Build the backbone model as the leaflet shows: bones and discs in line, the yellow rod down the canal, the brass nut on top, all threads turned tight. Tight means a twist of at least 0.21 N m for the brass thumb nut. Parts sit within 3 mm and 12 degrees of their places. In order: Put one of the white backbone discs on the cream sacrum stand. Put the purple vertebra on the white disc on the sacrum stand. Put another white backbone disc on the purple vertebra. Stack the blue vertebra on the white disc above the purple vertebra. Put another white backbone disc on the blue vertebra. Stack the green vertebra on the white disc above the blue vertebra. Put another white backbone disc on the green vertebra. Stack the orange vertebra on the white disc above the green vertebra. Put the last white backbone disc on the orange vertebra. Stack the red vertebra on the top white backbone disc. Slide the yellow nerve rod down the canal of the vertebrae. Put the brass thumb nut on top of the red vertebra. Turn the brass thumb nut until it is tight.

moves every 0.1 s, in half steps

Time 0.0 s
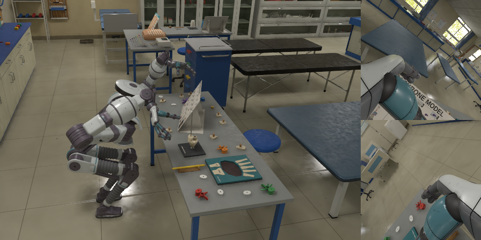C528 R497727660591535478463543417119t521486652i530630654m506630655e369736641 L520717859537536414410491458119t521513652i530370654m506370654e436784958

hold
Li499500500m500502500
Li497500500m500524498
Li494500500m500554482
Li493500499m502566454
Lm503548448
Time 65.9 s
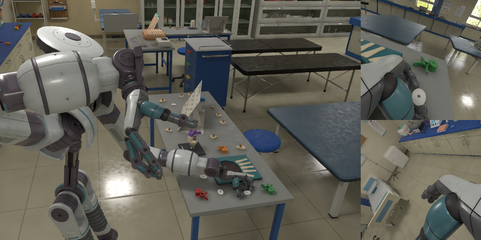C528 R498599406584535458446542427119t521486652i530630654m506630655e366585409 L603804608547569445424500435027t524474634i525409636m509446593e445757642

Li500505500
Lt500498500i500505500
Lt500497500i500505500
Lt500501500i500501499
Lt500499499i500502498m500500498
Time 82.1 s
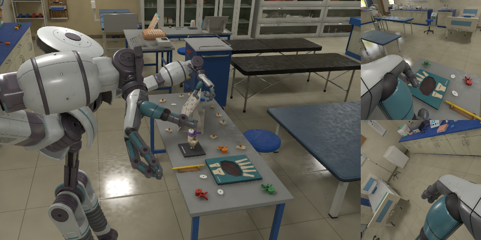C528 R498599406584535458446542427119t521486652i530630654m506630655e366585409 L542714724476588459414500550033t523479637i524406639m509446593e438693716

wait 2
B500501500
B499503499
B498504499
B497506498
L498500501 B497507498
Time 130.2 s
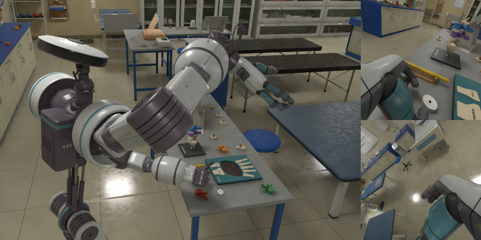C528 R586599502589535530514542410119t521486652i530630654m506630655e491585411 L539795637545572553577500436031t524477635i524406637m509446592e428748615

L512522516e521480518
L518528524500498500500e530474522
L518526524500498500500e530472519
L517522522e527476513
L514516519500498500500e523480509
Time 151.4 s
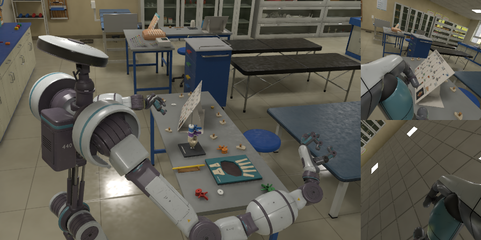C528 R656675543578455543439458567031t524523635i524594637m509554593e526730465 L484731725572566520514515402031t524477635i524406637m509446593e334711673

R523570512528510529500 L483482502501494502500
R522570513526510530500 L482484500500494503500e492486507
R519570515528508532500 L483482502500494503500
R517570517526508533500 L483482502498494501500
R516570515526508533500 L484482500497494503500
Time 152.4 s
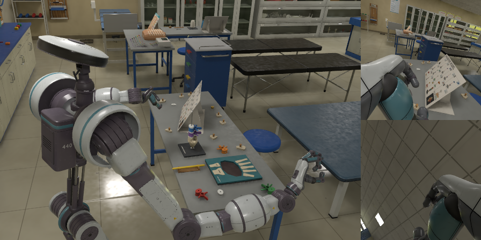C528 R666713550598495519487410541031t524523635i524594637m509554593e511749493 L475721726567569527525513404031t524477635i524406637m509446593e332707675

R505566524522504537500 L486482502497496503500
R502566527519502537500 L486484502494496502500
R500564527517500538500 L486484502494496502500
R500562527517500538500 L486482502496496501500
R498562528517500538500 L487482501497496503500e497484505
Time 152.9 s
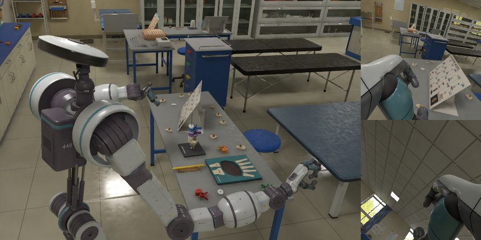C528 R667731556595523519518405525031t524523635i524594637m509554593e505753503 L471717726565571527528510405031t524477635i524406637m509446593e331704676

R495560531517498538500 L489484502496496501500e497486505
R494558529516496539500 L489486502497496500500e497488505
R489562530514496541500 L489490502497496500500
R489558530516496539500 L489484502497496500500
R489550533514494538500 L489482502497496500500
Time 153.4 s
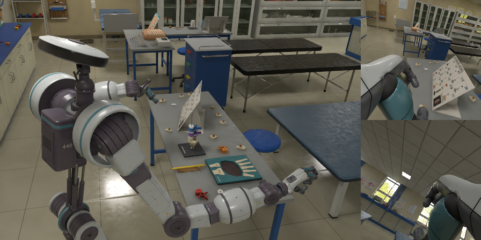C528 R665747564582550527548413512031t524523635i524594637m509554593e502755509 L468713727564572527532508405031t524477635i524406637m509446593e330701677

R486554533514492538500 L489488502497496500500
R484554533514492538500 L490490501497498500500
R482550534516492539500 L491486502497498500500
R483548536514490538500 L491486502497498500500
R482548534514488538500 L491490502497496500500
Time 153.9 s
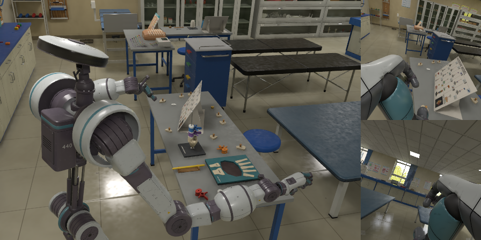C528 R660761574560569540573432506031t524523635i524594637m509554593e503754509 L466710727564572527534505406031t524477635i524406637m509446593e329700677

R481548536514488538500 L491490502499496498500
R479542534514488538500 L491490502499498498500
R476540537514488538500 L491490502499498498500
R475538535514486538500 L493492504497498500500
R472540538516486537500 L494492502499498498500
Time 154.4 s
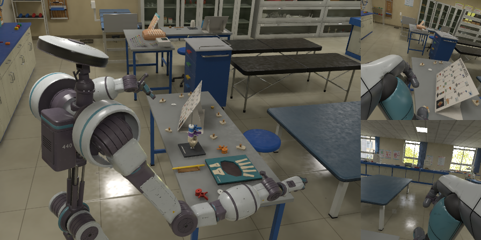C528 R653773583532578554590458508031t524523635i524594637m509554593e509751506 L463708728564572528536503407031t524477635i524406637m509446593e328698678

R474538534516486537500 L494492502499498498500
R474532534515486535500 L494494502499498498500
R483516523510490523500 L496494501499498498500
R492506509
R499502498501498502500
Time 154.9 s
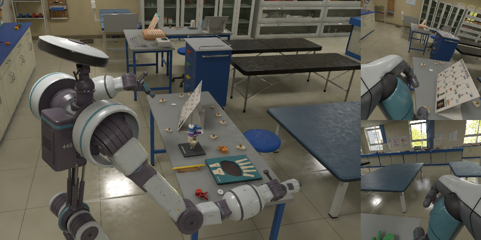C528 R647779590509577564597478513031t524523635i524594637m509554593e513748506 L462706728564572528538502407031t524477635i524406637m509446593e327698678

L500500500
hold
hold
R489512515506494513500 L498498501
R478526530511488525500 L497496503499498498500
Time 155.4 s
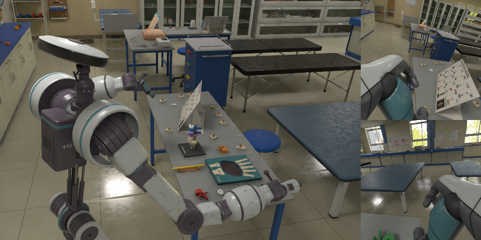C528 R647780591506576565597481514031t524523635i524594637m509554593e514747505 L462706728564572528538502407031t524477635i524406637m509446593e327698678

R473534539513486531500 L495494504
R476534537511488528500 L497496503499498498500
R481536536508490522500 L496496501499498498500
R488534535506494513500 L496496501
R494534529
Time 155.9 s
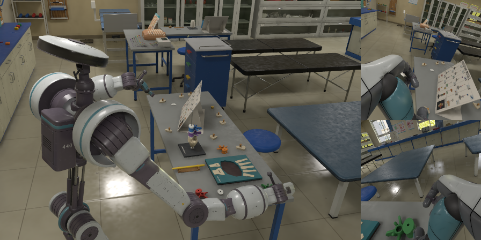C528 R640789600484569571598499522031t524523635i524594637m509554593e519743512 L461705729565571528540501408031t524477635i524406637m509446593e327697678

R497528524 L498498501499498498500
R498516513500500500500
R498504507 L500500500500500500500
R500500500
hold
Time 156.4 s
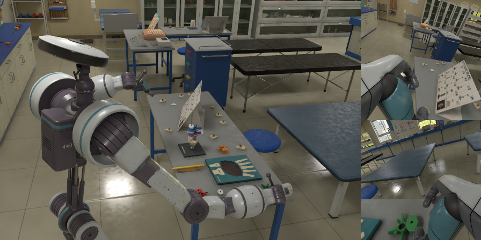C528 R640792604484568571597500522031t524523635i524594637m509554593e520742514 L461705729565571528540500408031t524477635i524406637m509446593e327697678

hold
R499510514
R500520527
R497528537500498500500
R499530535
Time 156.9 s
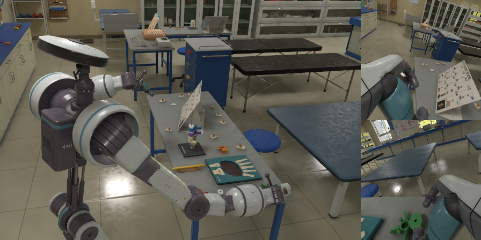C528 R639796609483568571597500523031t524523635i524594637m509554593e521740518 L461705729565571528540500408031t524477635i524406637m509446593e327697678

R498528531
R497526524
R497520518
R498516513
R500510506
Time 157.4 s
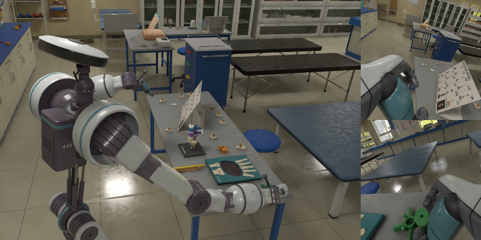C528 R639802614483568571597500523031t524523635i524594637m509554593e522737524 L461705729565571528540500408031t524477635i524406637m509446593e327697678

R501504502500498500500
R500500500
hold
hold
hold
Rt501502498i501498498
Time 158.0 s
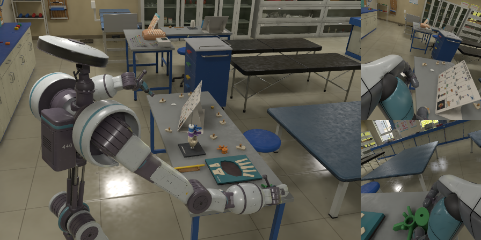C528 R639802614482568571597500524031t524523635i524594637m509554593e523737524 L461705729565571528540500408031t524477635i524406637m509446593e327697678

Rt501505498i501495498
Ri501495499
Ri501495500
Ri501495500
Rt500504500i501495500
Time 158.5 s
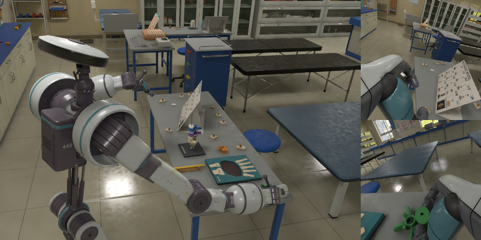C528 R639802614482568571597500524022t524528633i526586635m509554593e523737524 L461705729565571528540500408031t524477635i524406637m509446593e327697678

Ri500495500
Rt500500499i500499499m500500499
Rt500502499i500497498m500500497
Rt501505498i501494497m500499496
Rm500500496
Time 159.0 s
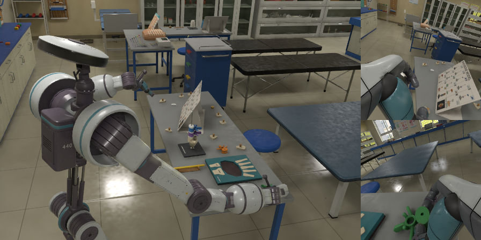C528 R639802614482568571597500524020t525529633i525585635m509554590e523737524 L461705729565571528540500408031t524477635i524406637m509446593e327697678

Rt500507498i501493498m500500496
Rm500500496
Rt500506499m500500496
Rm500500496
hold
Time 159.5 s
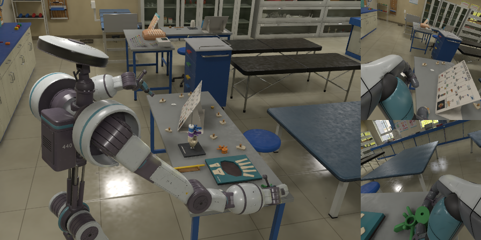C528 R639802614482568571597500524019t524530633i525585635m509554584e523737524 L461705729565571528540500408031t524477635i524406637m509446593e327697678

R501490502i501492498m500500496
R503470500
R506446498498502501500
R509426495m500501498
R506408492495506507500
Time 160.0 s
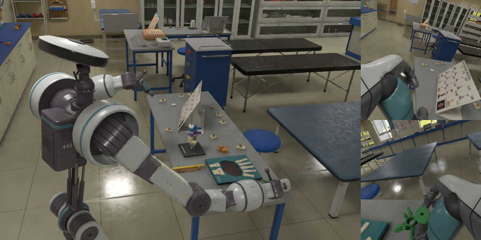C528 R640790614483569571597501523019t524530633i525585635m509555580e522738522 L461705729565571528540500408031t524477635i524406637m509446593e327697678

R504394489493512514500
R493386485490518519500
R480386480490522522500
R461390476491526521500
R446394475493528519500
